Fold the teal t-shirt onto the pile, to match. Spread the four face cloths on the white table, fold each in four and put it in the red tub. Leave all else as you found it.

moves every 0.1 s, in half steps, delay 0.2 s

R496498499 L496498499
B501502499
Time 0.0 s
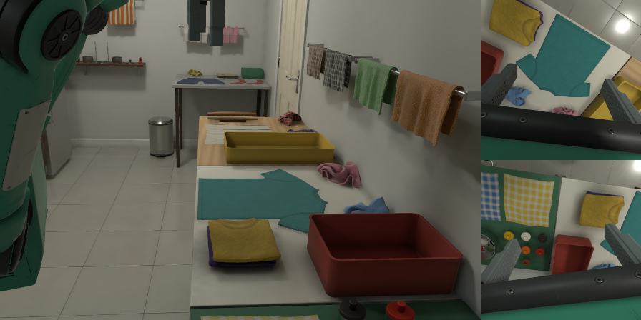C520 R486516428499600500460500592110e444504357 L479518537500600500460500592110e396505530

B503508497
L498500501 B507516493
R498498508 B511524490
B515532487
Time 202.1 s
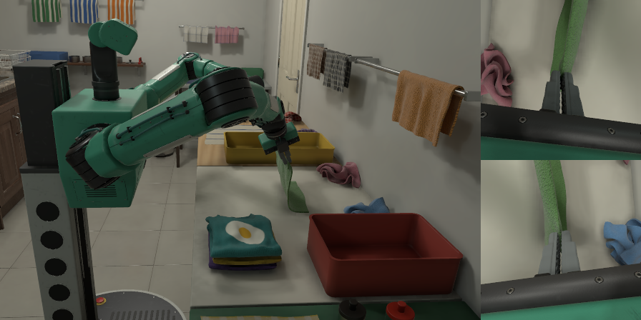C520 R535621546533585541591460510004e495542439 L529621600541585467409540490003e444560687

R428612492500500508500 L428612492500500508500e499536510
R448590493499500510500 L448586493499500510500
R468564496498500510500 L466562495499500510500e509534504
R483542496498500508500 L482542497500500508500e510534502
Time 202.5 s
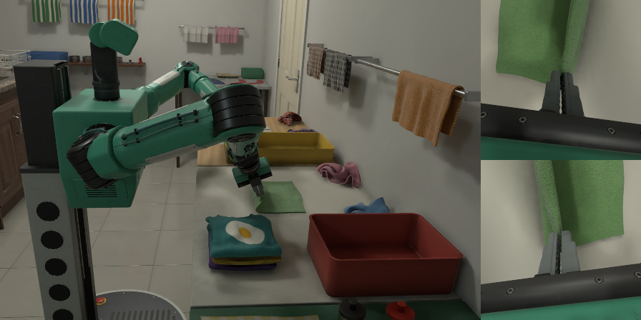C520 R519646544528587541593465510004e501552441 L513645599536587466407535490003e442569690

R492522498 L492524498e508524502
R496510499 L496510499500500502500
R499502498
R499500498500500502500 L498500500
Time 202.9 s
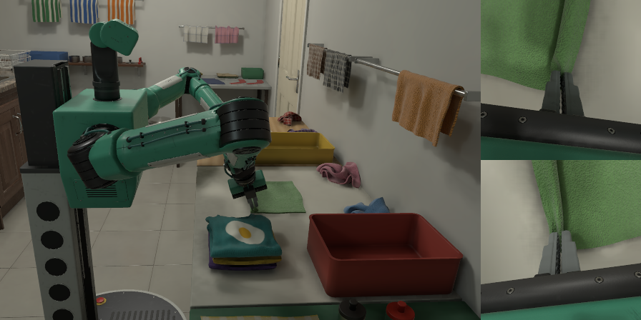C520 R516652544525588540594468510004e503556442 L510652598533588466406531490003e443574691

hold
hold
R497488497 L498486500501500502500
R497474497500500502500e490478498 L498472500501500504500
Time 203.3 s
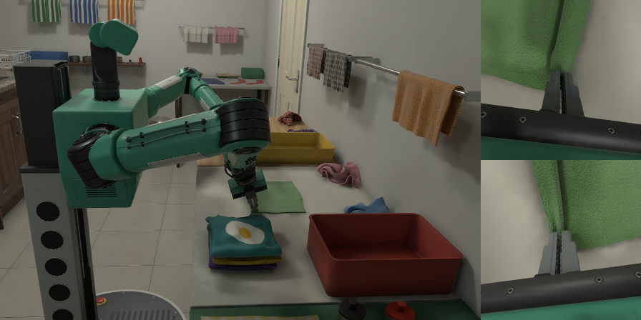C520 R516652544524588540595469510004e503556442 L510652598533588466405531490003e443574691

R493464496500500506500e486470497 L495462497500500506500
R489462495500500506500e485472494 L490460498499500506500
R483472494499500506500 L484474498500500506500
R475488494498500508500 L476488498500500508500
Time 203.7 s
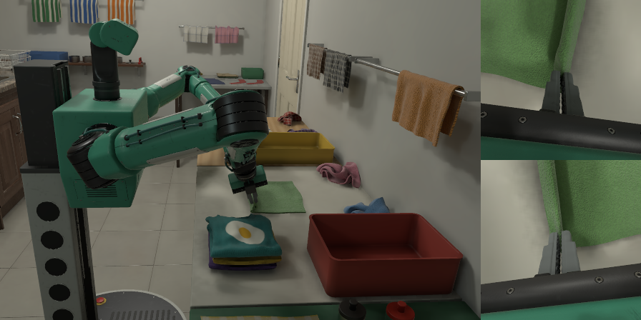C520 R515646544522589541595472510004e500550441 L510646598529589465404527490003e442571691

R462502494498500508500 L464502495500500508500
R454512494500500508500 L454510494500500508500
R452516494500500508500 L452516494500500508500
R456518493499500506500e505506505 L456518495499500506500
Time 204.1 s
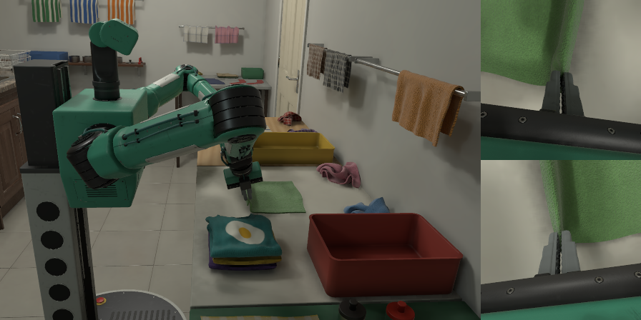C520 R508646543517590540597477511004e500550440 L503645597524591465403522490003e440572692

R462522494499500506500e508508510 L464522495499500506500
R468526496e510516509 L468524496
R479524495499500504500e510518502 L476522496501500504500
R484518496e507514504 L482518497
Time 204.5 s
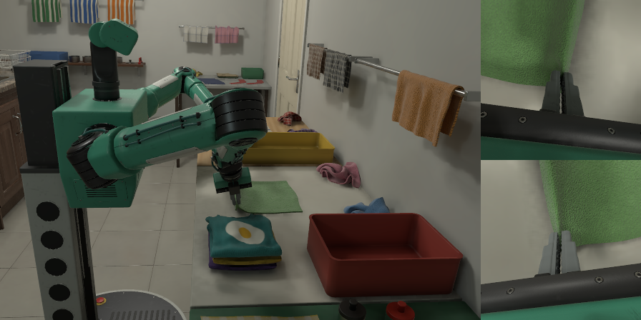C520 R501650542513591539598481511004e501552442 L495650597521591464402518490003e438575693

R490508498e505506503
L496502499
hold
R499500498
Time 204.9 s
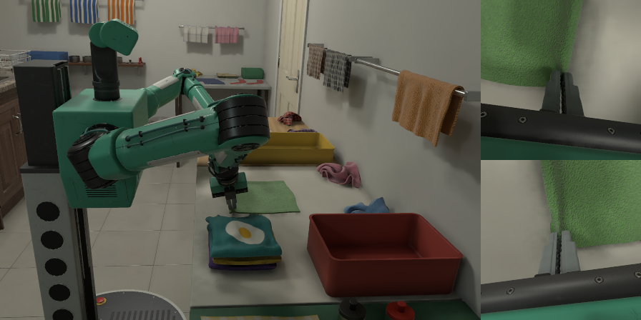C520 R499653542513591539598482511004e502554442 L493653596520591465402517490003e438575693

R499498498500500502532 L498498500500500500532
R495494497 L496496501
R492490498 L494490500
R490488498 L492486498
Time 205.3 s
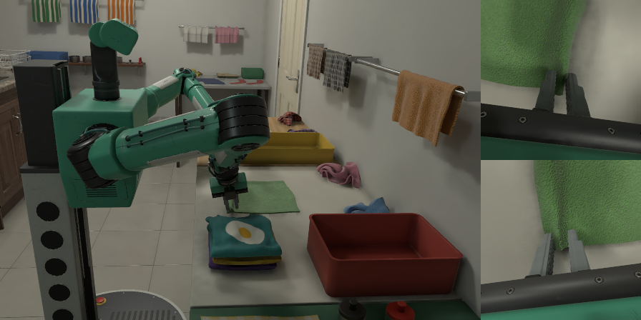C520 R498653542512591539598483511036e502554442 L493653596520591464402517490035e437576693

R492488498 L492488498500498500500
R494490499
L497496497
hold
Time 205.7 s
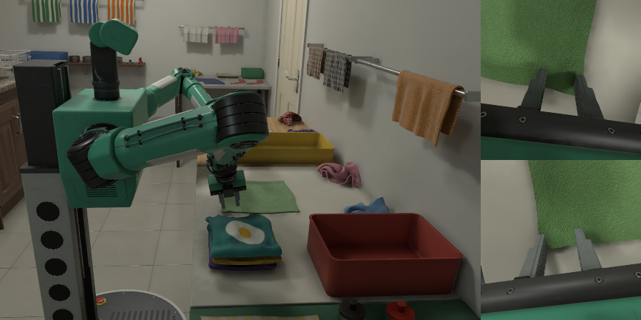C520 R497651541512591539598483511036e501553441 L492651597520591465402517489035e436575694

R500500498
hold
hold
R493484496500502502500 L492484500502500500500
R489470495497502503500 L487470501503500503500e494482500
